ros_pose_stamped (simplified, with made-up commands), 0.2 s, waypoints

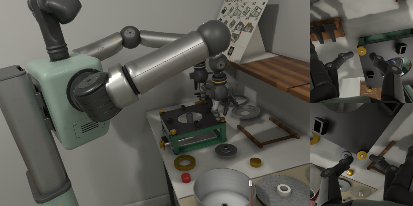R 600 -172 938, -1 0 -100, 98 22 -1, 38, tips 0 -29 144, 23 102 129, 0 27 146, -23 100 131. L 689 35 948, 0 0 -100, -61 -79 0, 38, tips 0 29 145, 23 -103 129, 0 -27 146, -23 -100 131. Base. Camera -124 -856 1448, 47 80 -38, 81 -56 -17
right_pose: {position: {x: 0.5995, y: -0.1720, z: 0.9379}, orientation: {x: -0.624, y: -0.781, z: 0.003, w: 0.003}}
right_gripper: {position: 0.0382}
right_thumb: {thumb_x: 0.0000, thumb_y: -0.0287, thumb_z: 0.1443}
right_index: {index_x: 0.0230, index_y: 0.1025, index_z: 0.1291}
right_middle: {middle_x: 0.0000, middle_y: 0.0272, middle_z: 0.1463}
right_ring: {ring_x: -0.0230, ring_y: 0.1002, ring_z: 0.1314}
left_pose: {position: {x: 0.6893, y: 0.0354, z: 0.9480}, orientation: {x: -0.947, y: 0.321, z: 0.000, w: 0.001}}
left_gripper: {position: 0.0382}
left_thumb: {thumb_x: 0.0000, thumb_y: 0.0290, thumb_z: 0.1451}
left_index: {index_x: 0.0230, index_y: -0.1026, index_z: 0.1290}
left_middle: {middle_x: 0.0000, middle_y: -0.0268, middle_z: 0.1461}
left_ring: {ring_x: -0.0230, ring_y: -0.1004, ring_z: 0.1312}
base: {forward: 0.0000, left: 0.0000, turn_left: 0.000}

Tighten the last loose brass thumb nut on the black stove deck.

right_pose: {position: {x: 0.6000, y: -0.1707, z: 0.9238}, orientation: {x: -0.644, y: -0.765, z: 0.003, w: 0.004}}
right_gripper: {position: 0.0380}
right_thumb: {thumb_x: 0.0000, thumb_y: -0.0285, thumb_z: 0.1441}
right_index: {index_x: 0.0230, index_y: 0.1022, index_z: 0.1294}
right_middle: {middle_x: 0.0000, middle_y: 0.0273, middle_z: 0.1462}
right_ring: {ring_x: -0.0230, ring_y: 0.1025, ring_z: 0.1300}
left_pose: {position: {x: 0.6895, y: 0.0358, z: 0.9477}, orientation: {x: -0.948, y: 0.317, z: -0.001, w: 0.001}}
left_gripper: {position: 0.0379}
left_thumb: {thumb_x: 0.0000, thumb_y: 0.0286, thumb_z: 0.1442}
left_index: {index_x: 0.0230, index_y: -0.1023, index_z: 0.1301}
left_middle: {middle_x: 0.0000, middle_y: -0.0270, middle_z: 0.1461}
left_ring: {ring_x: -0.0230, ring_y: -0.1035, ring_z: 0.1282}
base: {forward: 0.0001, left: 0.0000, turn_left: 0.000}
